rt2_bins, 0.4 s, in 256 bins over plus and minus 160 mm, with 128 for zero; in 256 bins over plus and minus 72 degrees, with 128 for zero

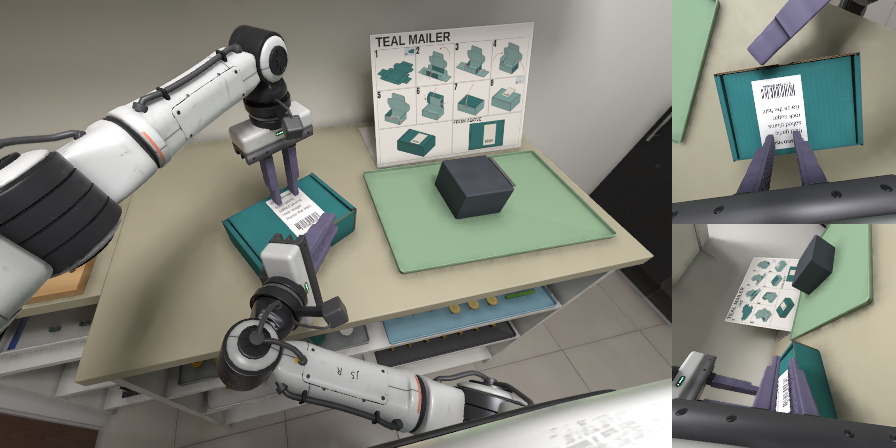R 478 -72 940, 83 -50 -24, -32 -10 -94, 14. L 590 -4 927, 1 0 -100, -48 88 -1, 30. Base. Head -12 50. Camera 146 -16 1345, 63 -13 -77, -21 -98 0

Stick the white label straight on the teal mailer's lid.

0 131 63 137 139 155 154 227 109 117 117 129 129 128 195 128 128 128 128 128
